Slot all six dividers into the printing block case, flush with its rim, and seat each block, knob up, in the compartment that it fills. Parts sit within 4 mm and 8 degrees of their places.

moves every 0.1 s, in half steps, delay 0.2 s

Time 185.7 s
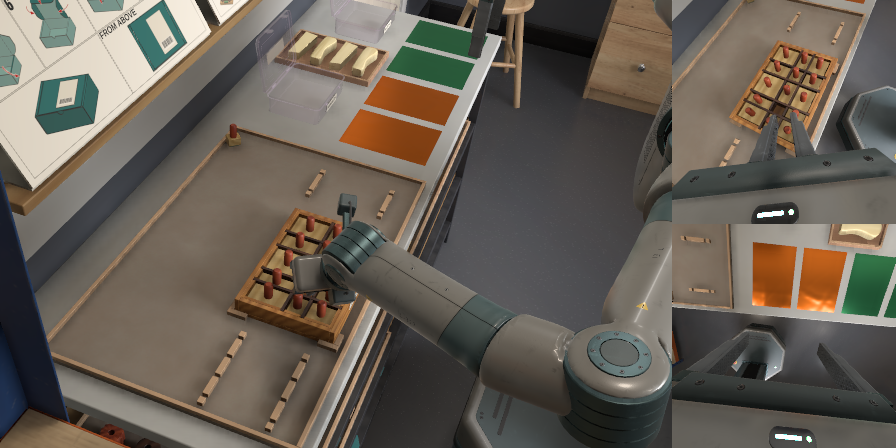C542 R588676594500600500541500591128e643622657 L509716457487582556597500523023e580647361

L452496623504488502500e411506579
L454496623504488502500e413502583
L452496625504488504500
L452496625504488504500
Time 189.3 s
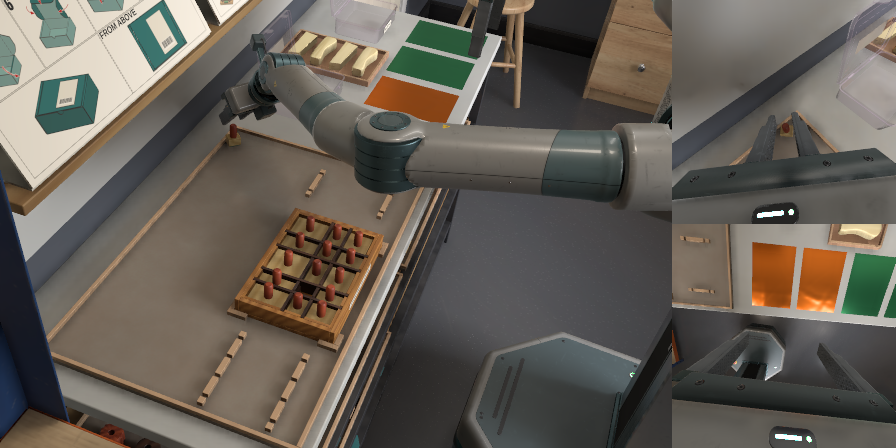C542 R588676594500600500541500591128e643622657 L462720576460573555581500559029e532656466

hold
L502504500
L504516498
L504526498
L504532498
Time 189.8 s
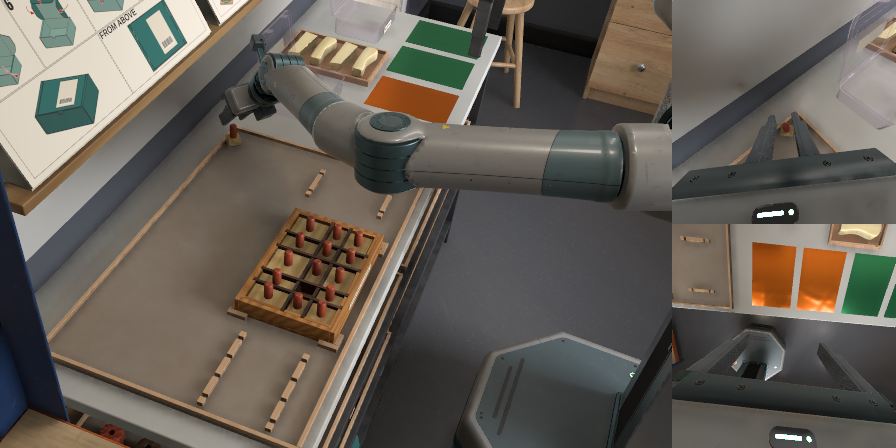C542 R588676594500600500541500591128e643622657 L462720575460573555581500559029e532656466

L502526498
L502516498
L502508498
hold
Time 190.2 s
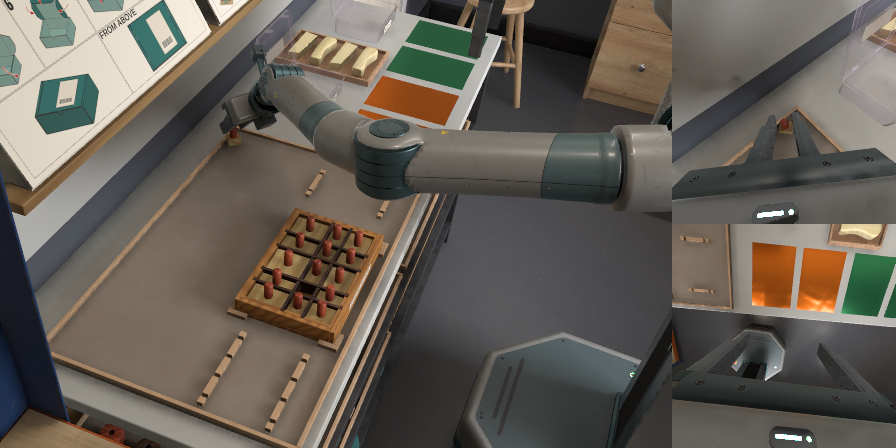C542 R588676594500600500541500591128e643622657 L462725575460573555581500559029e533659466

hold
hold
L502496498500500500471
hold
hold
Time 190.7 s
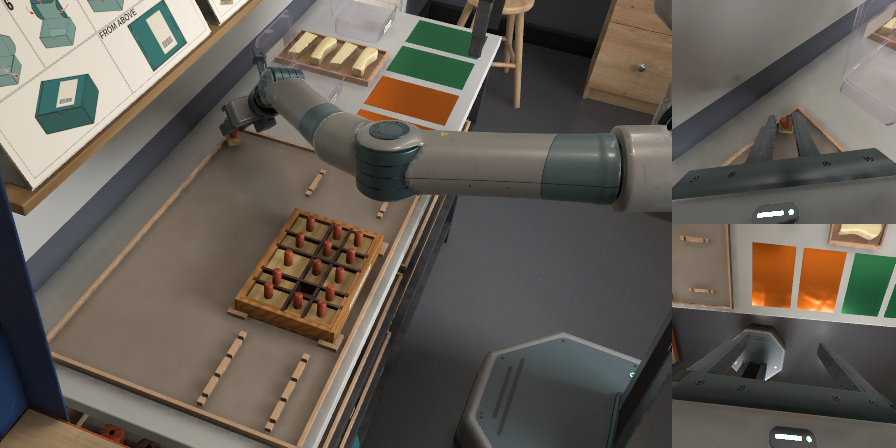C542 R588676594500600500541500591128e643622657 L462727575460573555581500559029e533660467

hold
L504492500
L504482500e500488502
L504462496e496478498
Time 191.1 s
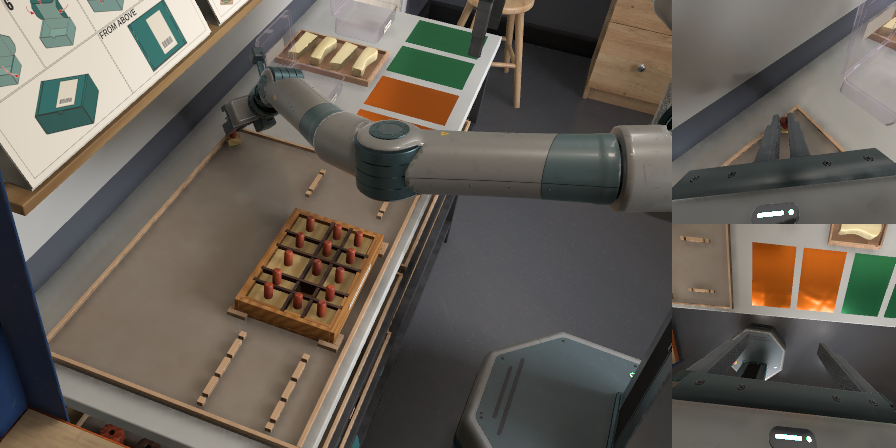C542 R588676594500600500541500591128e643622657 L462727575460573555581500559013e533660467

L503438492500502500500e495468490
L510420475500506500500e493462467
L521416450500514500500e490458437
L533432421500520500500
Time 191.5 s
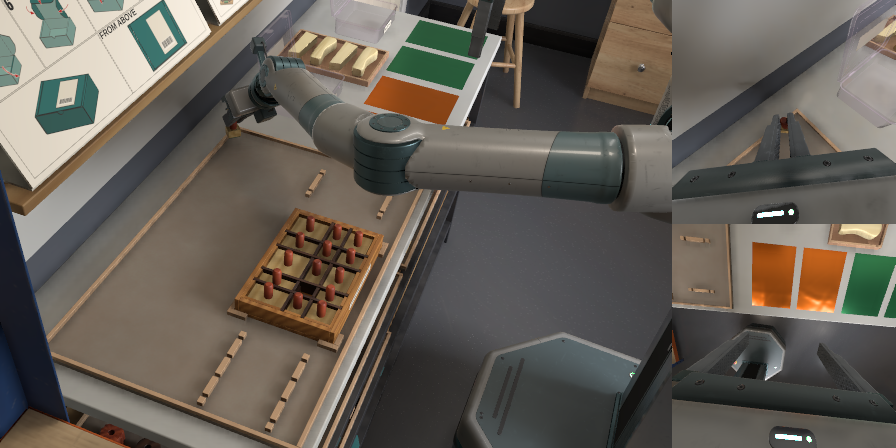C542 R588676594500600500541500591128e644622657 L462719575460573555581500559013e532656465

L542460397500524500500
L547484385500524498500
L551496381502524498500
L551500379500524498500e522508373
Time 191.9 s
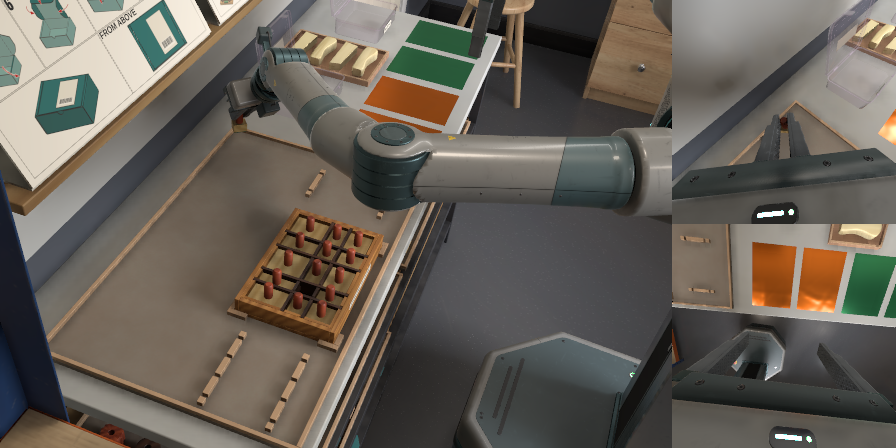C542 R588676594500600500541500591128e644622657 L468709561466573559587501549013e531650449

L551502379500526500500e528506377
L551500379500526500500
L551500381500526498500
L551500381500524498500
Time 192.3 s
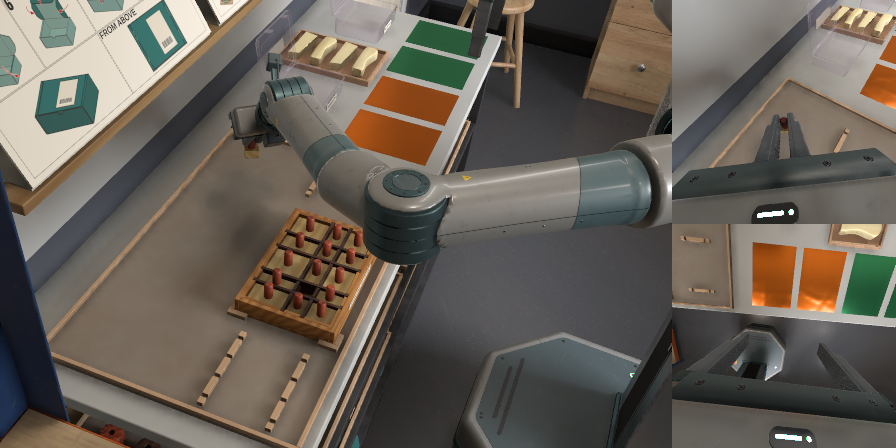C542 R588676594500600500541500591128e644622657 L476709539475573564593501536013e534650425

L551500381500524498500
L551500379500524500500
L551498379500524500500
L551500381500524498500e554504416
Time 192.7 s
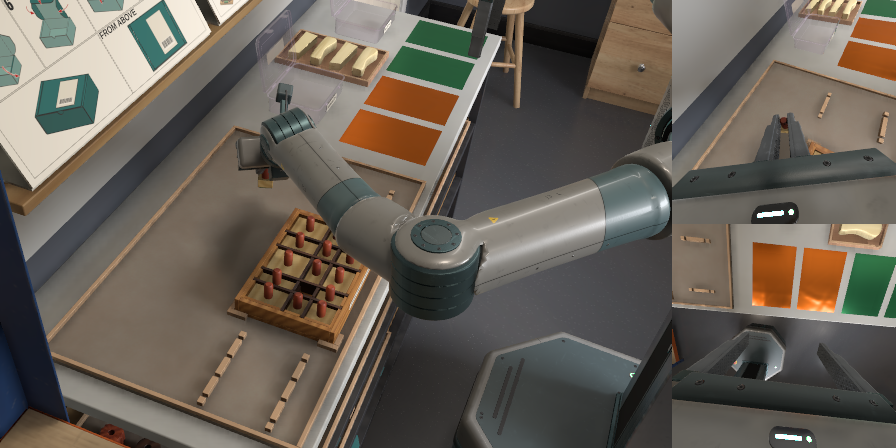C542 R588676594500600500541500591128e644622657 L484709518485573567598500522013e541652405

L551500381500524498500e555500422
L549500381500524500500e552496431
L551500381500524500500
L551500383500524500500
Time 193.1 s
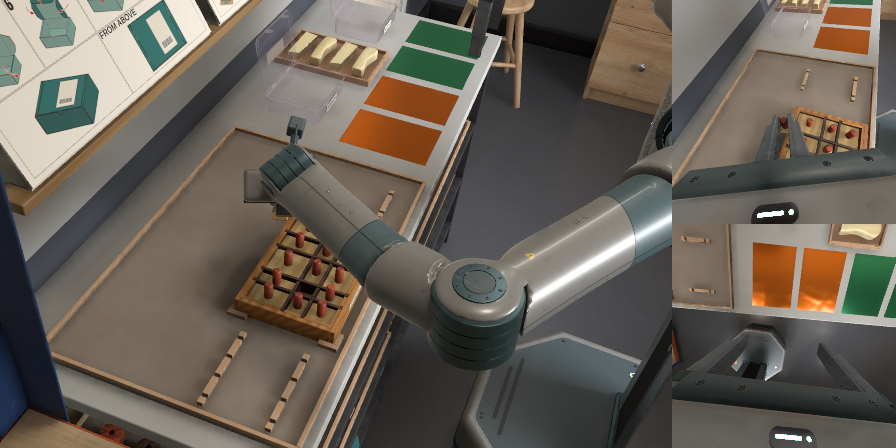C542 R588676594500600500541500591128e643622657 L493709496495573568600500507013e552653388

L549500383500524498500
L544510395498524498500
L536528416498520498500
L525538445500514500500
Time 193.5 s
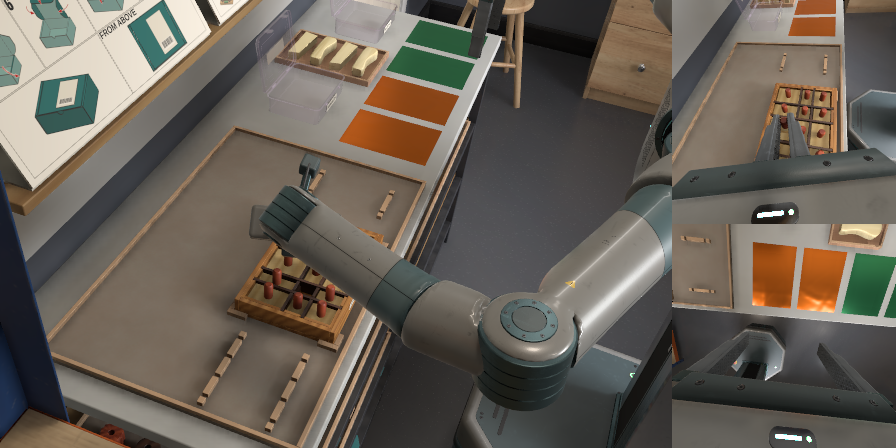C542 R588676594500600500541500591128e643623657 L501709474505573568600500493013e562652375

L513538473
L507526491
L504512500498500500500
hold
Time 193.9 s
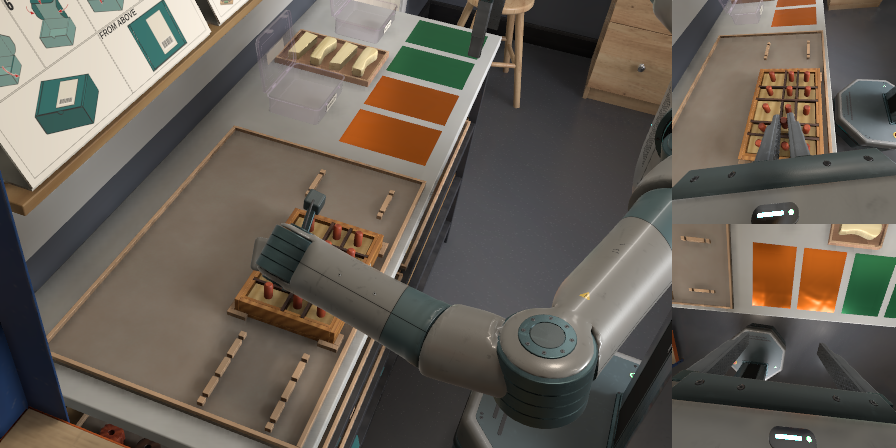C542 R588676594500600500541500591128e643623657 L505716465510573568599500485013e567653371

hold
hold
hold
hold
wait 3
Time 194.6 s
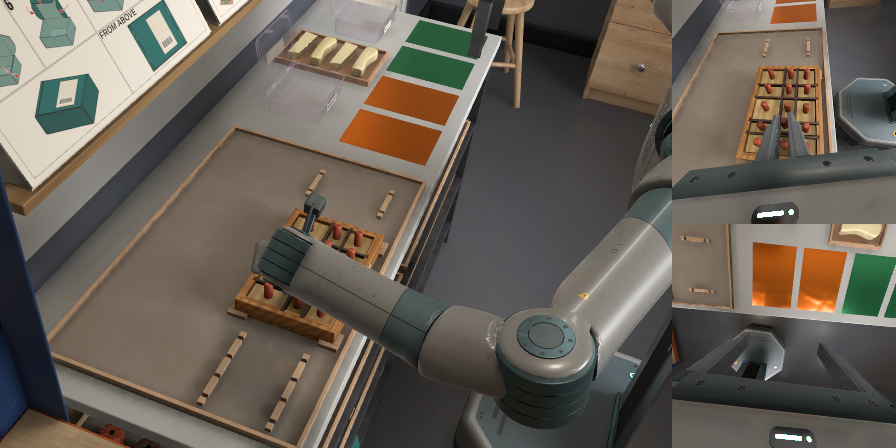C542 R588676594500600500541500591128e643623657 L505717465510573567599500485013e567654371

L502498502
L502498504
hold
L502496502
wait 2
L502498502
L502502504
L502506504
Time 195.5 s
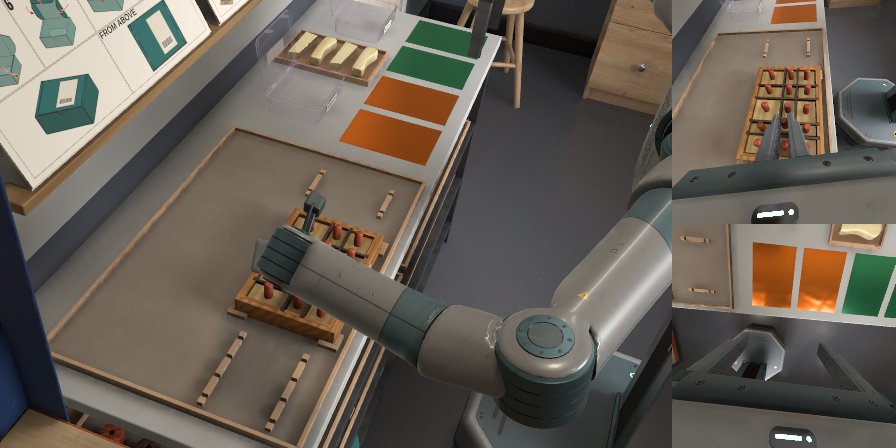C542 R588676594500600500541500591128e643623657 L505717465510573567599500485013e567654371

L502512502
L502518500502500502500
L502522500
L502526502
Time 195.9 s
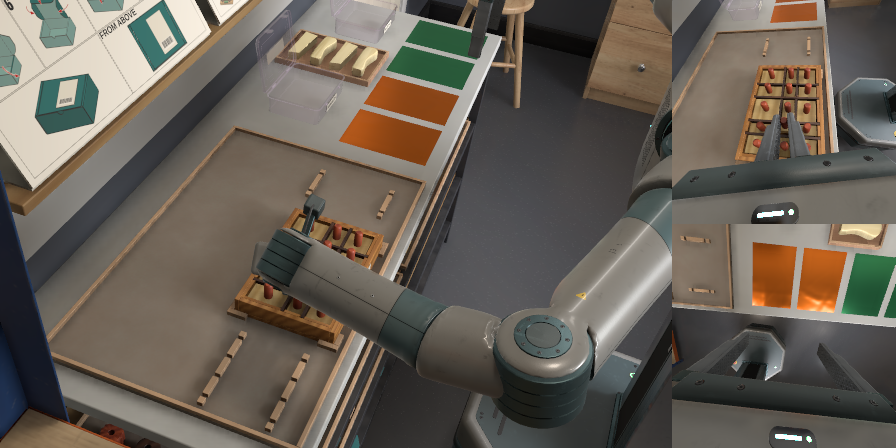C542 R588676594500600500541500591128e643623657 L505719465510573567599500485013e567654371

L502526502e491504509
L504520502498500500500
L502510500
L504506500
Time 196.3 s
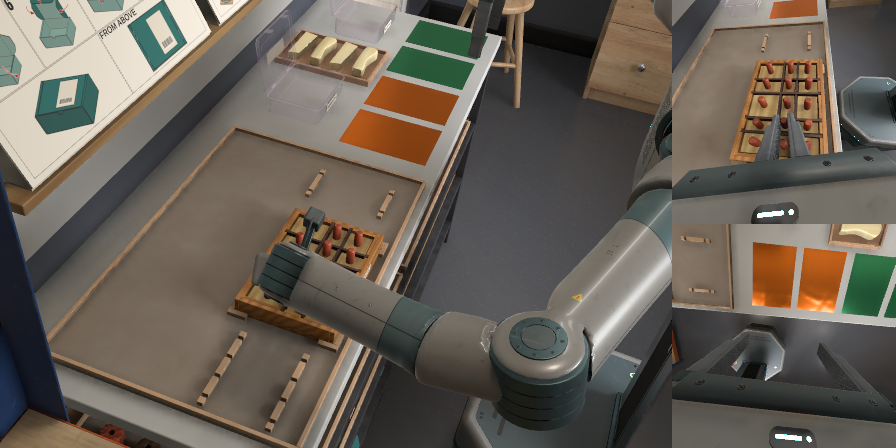C542 R588676594500600500541500591128e643622657 L505724465510573568599500485013e567656372

hold
hold
hold
L502500502500500500510
hold
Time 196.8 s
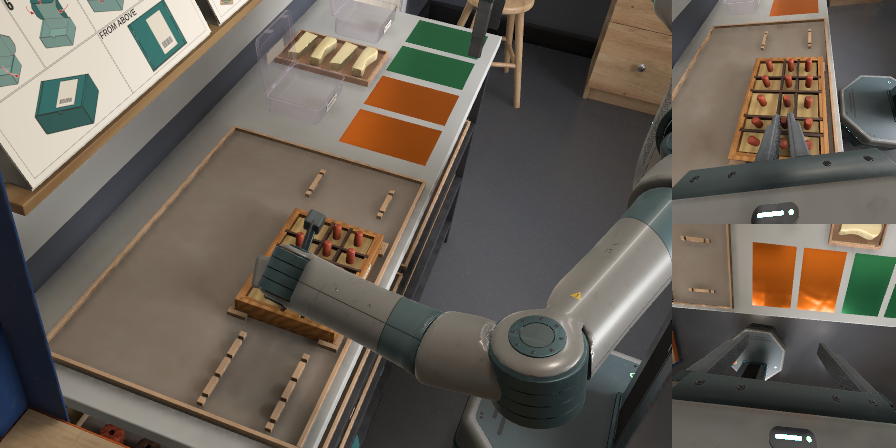C542 R588676594500600500541500591128e643622657 L505725465510573568599501485013e566655372

hold
hold
L502492500
L502484500
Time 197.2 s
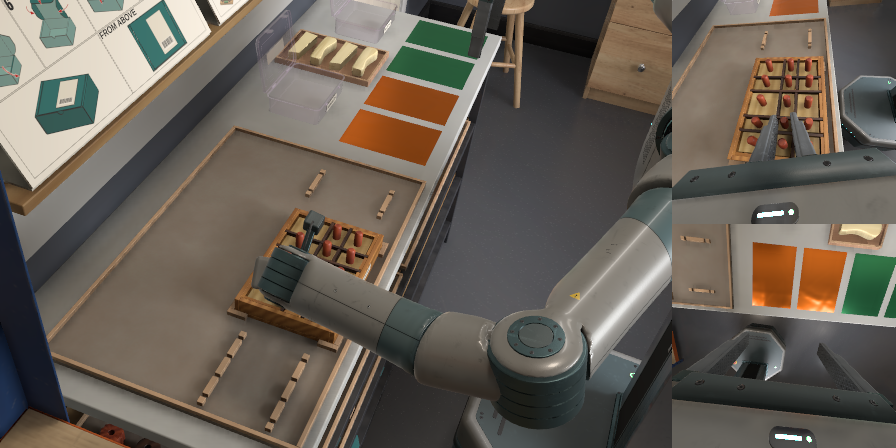C542 R588676594500600500541500591128e643622657 L505725465510573568599500485023e566656372

L502470500
L504454500
L504446502490500501500
L506446501476502502500
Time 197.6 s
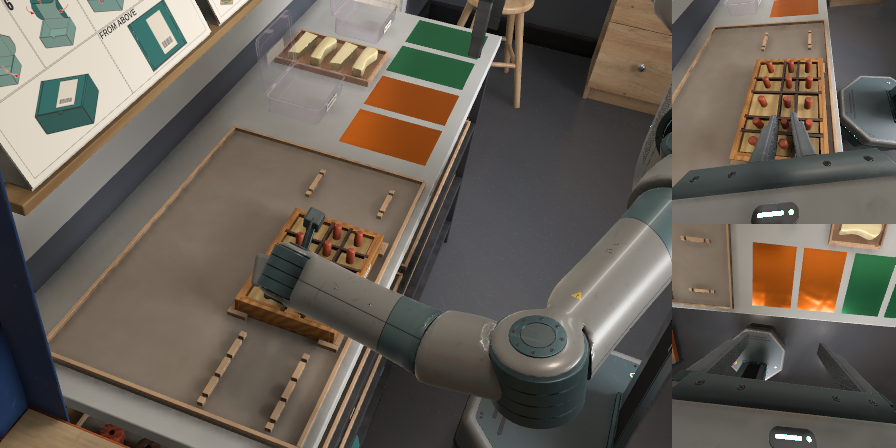C542 R588676594500600500541500591128e643622657 L505723465510573568599501485023e567655372

L506450501464502505500
L510454501458500506500
L514456501456500506540
L520456498456500506540
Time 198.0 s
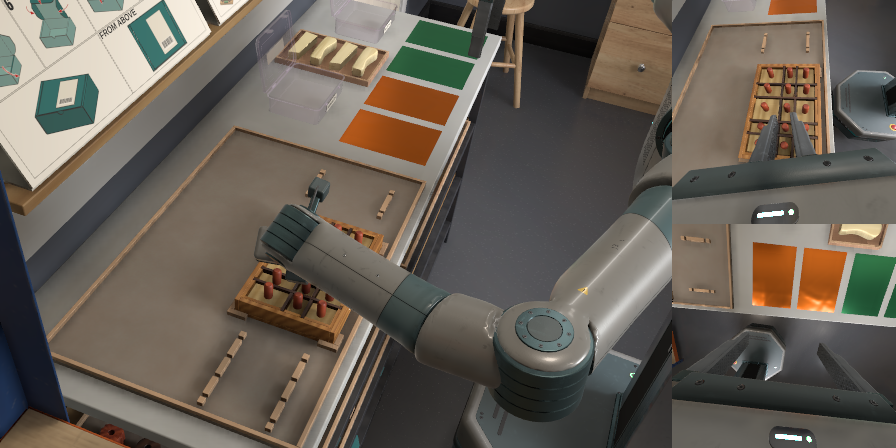C542 R588676594500600500541500591128e643622657 L505715465510578561599500484023e565651372

L526454500456500506526
L534454497458500506500e465468533
L548456497458500506500e469466535
L562456494458500506500e471468533
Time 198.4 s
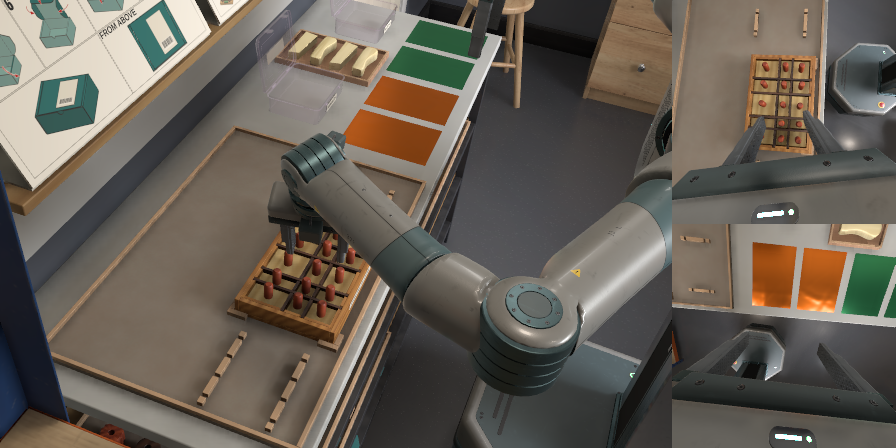C542 R588676594500600500541500591128e643622657 L508706465505593535599500485070e561647377

L572462493462500506500e475474531
L572468493470500505500e484478520
L564478494478500502500
L548486495
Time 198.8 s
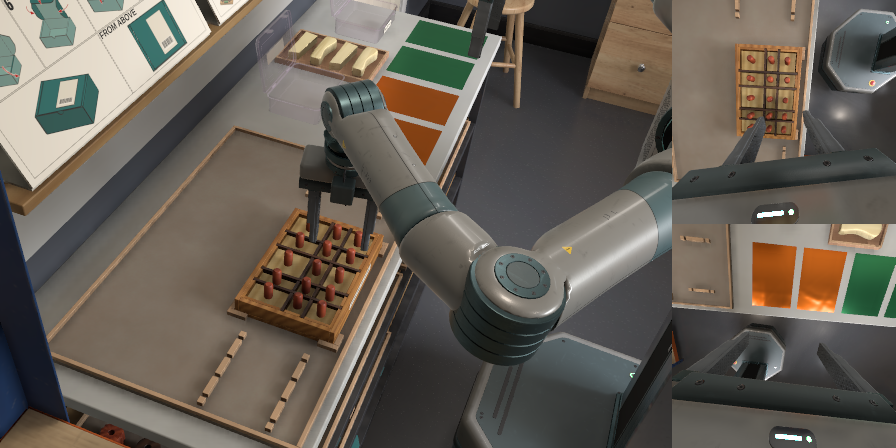C542 R588676594500600500541500591128e643622657 L518699464501599511599501485070e556641382

L530492497494500499500
hold
hold
hold
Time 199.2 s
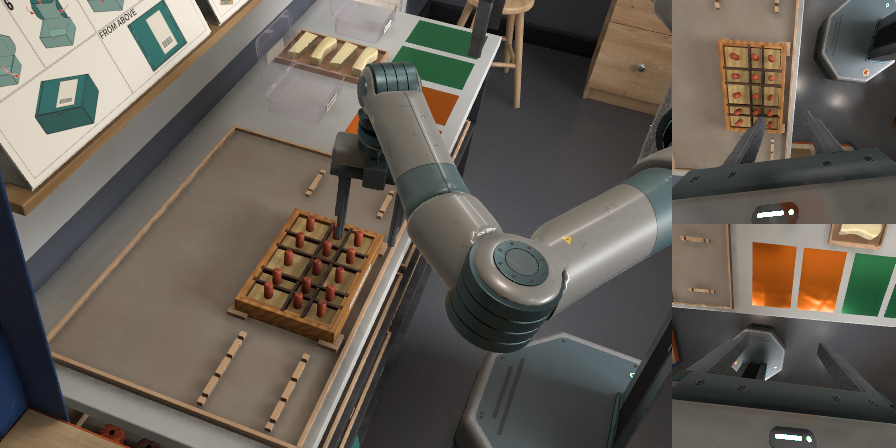C542 R588676594500600500541500591128e643622657 L527696463499600501599501485070e555639383

hold
hold
hold
hold
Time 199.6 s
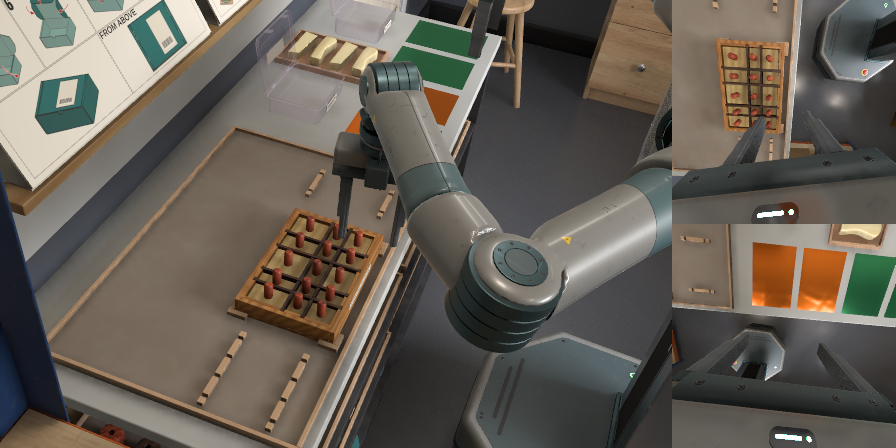C542 R588676594500600500541500591128e643622657 L527696463500600500599500485070e555639383

hold
hold
hold
hold
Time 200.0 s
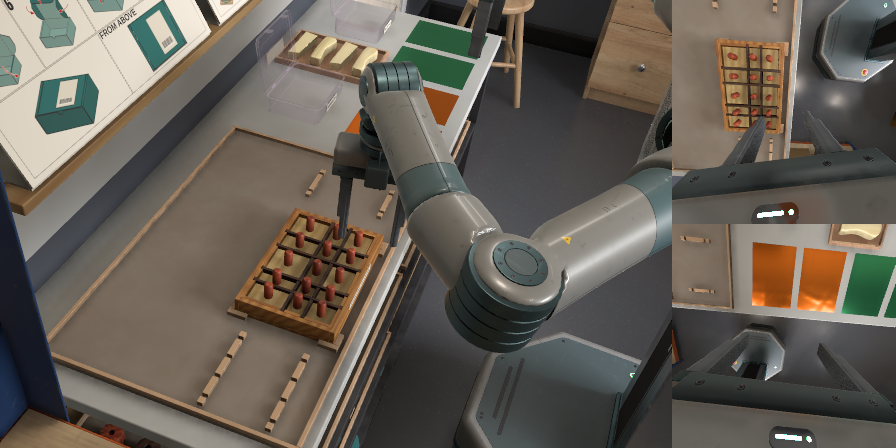C542 R588676594500600500541500591128e643622657 L527696463500600501599500485070e555639383

done
